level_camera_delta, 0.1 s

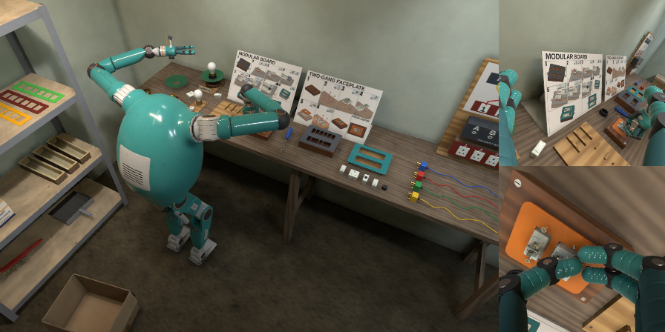R 17 1294 1516, 13 99 2, -98 13 -13, 0, tips 0 -9 129, 12 5 130, -12 7 131. L -320 1007 1815, 98 7 16, 18 -35 -92, 126, tips 0 75 145, 12 -74 147, -12 -74 147. Base. Camera 2171, 0 73 68, 100 0 0

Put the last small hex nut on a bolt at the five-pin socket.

R505504494t500501499i500501500m500499500 L500500500t500500501i500500500m500500500 B500500500
